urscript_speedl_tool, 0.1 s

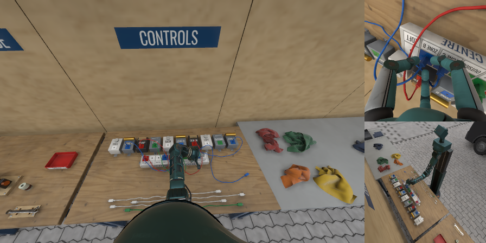R 103 802 441, 32 88 37, -94 25 22, 29, tips 0 -23 152, 19 11 152, -20 12 152. Base. Camera 875, 0 72 70, 100 0 0

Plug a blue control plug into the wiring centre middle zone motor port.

speedl(in_tool([-0.028, -0.016, -0.125, 0.00, 0.00, 0.00]), a=5)
rq_move(206)
set_thumb([0.000, 0.000, 0.000])
set_index([0.000, 0.000, 0.000])
set_middle([0.000, 0.000, 0.000])
set_base([0.000, 0.000, 0.00])
